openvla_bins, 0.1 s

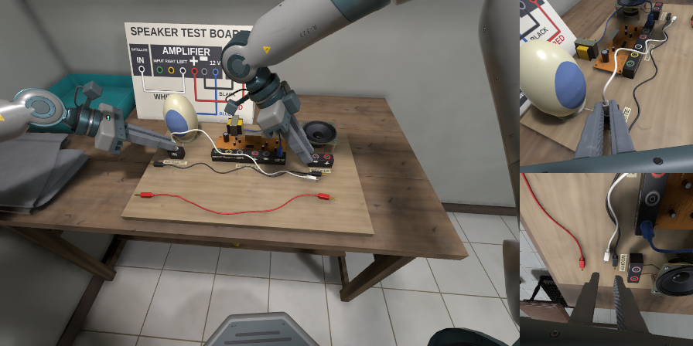R 115 -47 540, 56 63 54, 22 -74 63, 24. L -255 -83 618, 69 17 71, 43 69 -59, 10. Camera 1290, 0 -65 -76

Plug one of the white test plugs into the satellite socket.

128 128 128 128 128 128 47 128 127 127 128 128 128 1
